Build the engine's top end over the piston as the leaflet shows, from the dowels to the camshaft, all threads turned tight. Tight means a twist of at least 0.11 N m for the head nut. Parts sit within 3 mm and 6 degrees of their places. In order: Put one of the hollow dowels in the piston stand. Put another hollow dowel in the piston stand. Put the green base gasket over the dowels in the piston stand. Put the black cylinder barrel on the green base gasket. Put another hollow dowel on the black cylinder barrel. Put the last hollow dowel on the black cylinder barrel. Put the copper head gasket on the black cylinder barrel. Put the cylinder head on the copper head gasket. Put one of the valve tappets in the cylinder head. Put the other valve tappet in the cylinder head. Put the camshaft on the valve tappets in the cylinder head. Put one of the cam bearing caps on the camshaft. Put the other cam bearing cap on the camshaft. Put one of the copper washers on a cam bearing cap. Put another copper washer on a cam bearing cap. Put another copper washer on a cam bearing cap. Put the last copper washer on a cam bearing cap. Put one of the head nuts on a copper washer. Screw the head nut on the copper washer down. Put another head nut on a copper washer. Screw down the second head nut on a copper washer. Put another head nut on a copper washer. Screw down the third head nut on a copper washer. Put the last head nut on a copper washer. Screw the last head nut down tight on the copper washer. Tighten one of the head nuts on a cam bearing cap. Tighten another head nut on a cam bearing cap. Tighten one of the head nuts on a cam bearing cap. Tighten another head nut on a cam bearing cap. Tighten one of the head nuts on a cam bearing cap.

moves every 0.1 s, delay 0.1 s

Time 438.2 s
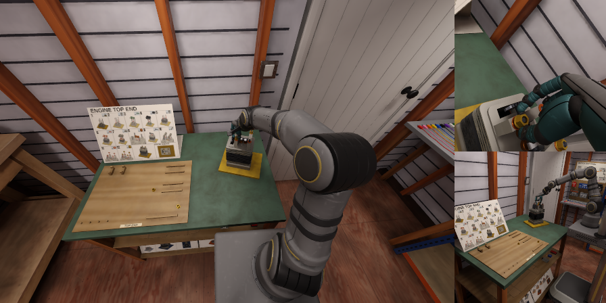C549 R511630383500600500472500596004t503527605i523549606m505537558e541552289

Rt511513497i494486495
Rt512508498i495491496
Rt512508498
Rt512509498
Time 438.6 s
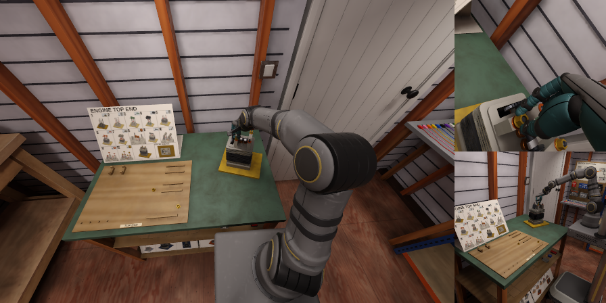C549 R511630383500600500472500596000t505531605i521544605m505537558e541552289

Rt511511496
Rt511513495i498489495
Rt510514495
R500500500t509515494i497487494
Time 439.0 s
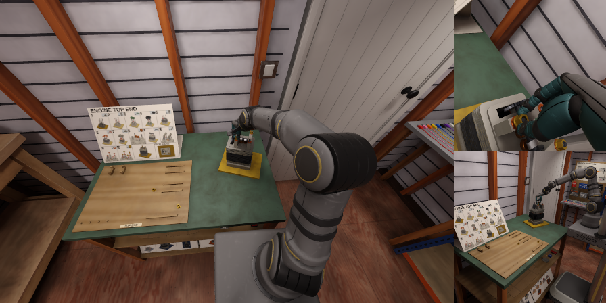C549 R511630383500600500472500596000t508529605i518546605m505537558e541552289

hold
Ri500486494
Rt502500500i500501500
Rt501497500i499504500
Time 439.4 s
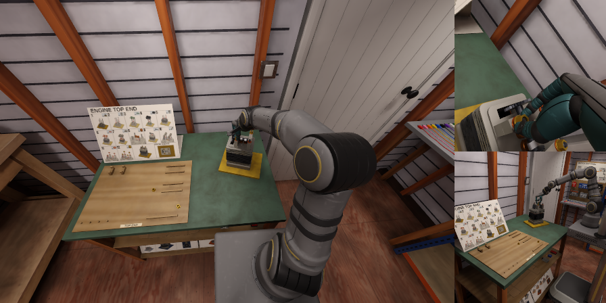C549 R511630383500600500472500596002t513528605i513548605m505537558e541552289

Rt501496500i499505500
Rt498497500i502503500
Rt493499500i506501500
Rt490503500i510497500
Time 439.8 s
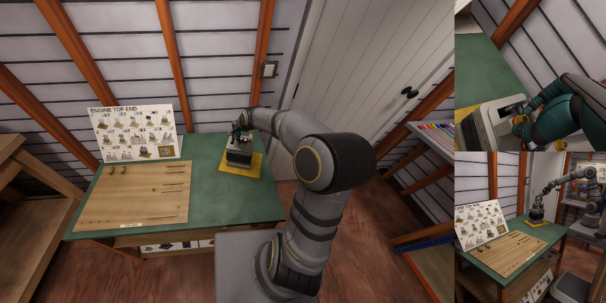C549 R511630383500600500472500596008t513524605i513552606m505537559e541552289

Rt490505500i509495500
Rt496507499i504493499
Rt504510499i497490498
Rt511513497i494486495
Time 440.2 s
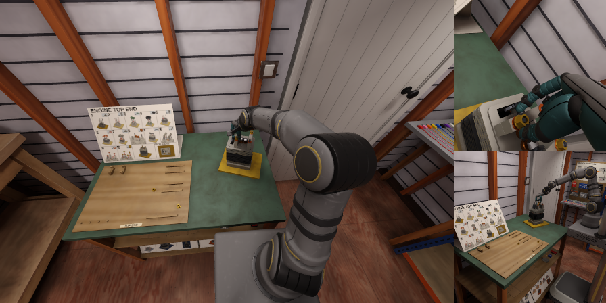C549 R511630383500600500472500596002t502528605i524548606m505537559e541552289

Rt513509498i495490496
hold
Rt512509498
R500500500t511511497
